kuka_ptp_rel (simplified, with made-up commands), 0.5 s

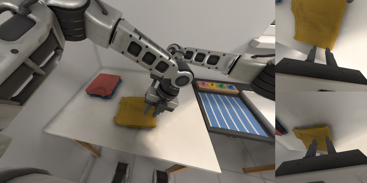R joints 90 16 -97 68 -64 81 -133, 479 -15 92, -27 30 -91, -2 -95 -30, 30. L joints 114 -4 -119 96 117 -77 85, 345 -4 92, -6 30 -95, -2 -95 -30, 30. Torso joints 303. Base. Camera 120 14 439, 70 12 -70, 17 -99 0

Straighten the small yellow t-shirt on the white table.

R: PTP_REL {A1 -3.13, A2 2.68, A3 1.98, A4 -0.57, A5 1.71, A6 0.33, A7 -8.47}
L: PTP_REL {A1 -3.94, A2 -7.81, A3 -0.76, A4 -11.32, A5 3.91, A6 -6.44, A7 1.03}
